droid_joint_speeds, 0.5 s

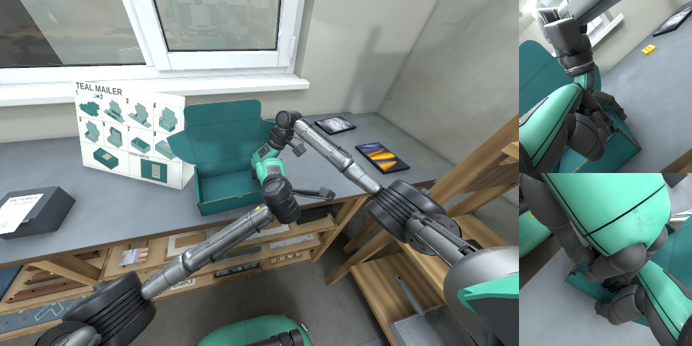R joints 61 28 -45 76 72 -92 -63, 550 -141 811, 2 -24 -97, -10 97 -24, 13, tips 15 31 124, 21 58 126, 4 59 126, -12 60 121, -27 60 109. L joints 44 0 -65 101 -21 -82 59, 500 -142 863, 41 -6 -91, -90 14 -42, 0, tips 21 -44 80, 17 -48 125, 6 -43 75, -10 -41 66, -22 -39 60. Torso joints 211. Base. Head -12 36. Camera 156 -17 1261, 68 -16 -71, -20 -98 3

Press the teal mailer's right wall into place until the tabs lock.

[0.00, 0.01, 0.00, -0.02, 0.01, -0.01, -0.04, 1.00, 0.004, 0.039, -0.011, -0.001, -0.020, -0.009, 0.000, -0.007, -0.006, 0.000, -0.012, 0.000, 0.000, -0.008, 0.000, 0.02, 0.22, 0.17, 0.49, 0.28, -0.19, -0.27, 1.00, 0.000, 0.000, 0.000, -0.001, -0.005, 0.000, 0.000, 0.000, 0.000, 0.000, 0.000, 0.000, 0.000, 0.000, 0.000, 0.001, 0.000, 0.000, 0.000, 0.00, 0.00]
